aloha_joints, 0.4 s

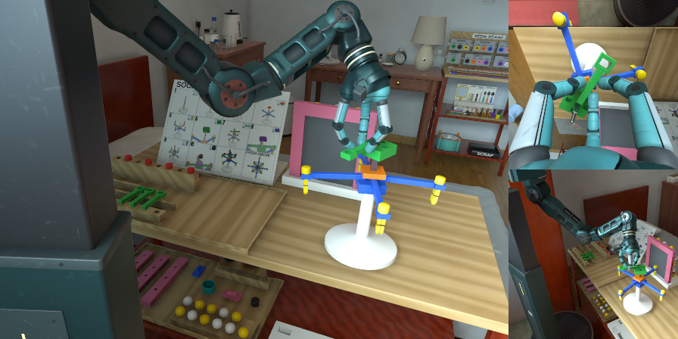R joints 65 41 82 -43 -104 -123, 224 -499 1058, -4 -5 -100, 76 65 -6, 21, tips 0 -22 152, 16 9 151, -15 9 150. Torso joints 771. Base. Camera -529 -294 1340, 91 1 -42, 3 -100 3
[1.132, 0.716, 1.430, -0.752, -1.811, -2.150, 0.14, 0.000, -0.022, 0.152, 0.016, 0.009, 0.151, -0.015, 0.009, 0.150, 0.771, 0.000, 0.000, 0.000]

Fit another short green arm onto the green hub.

[1.131, 0.723, 1.438, -0.755, -1.823, -2.160, 0.20, 0.000, -0.023, 0.152, 0.019, 0.011, 0.152, -0.020, 0.011, 0.152, 0.771, 0.000, 0.000, 0.001]
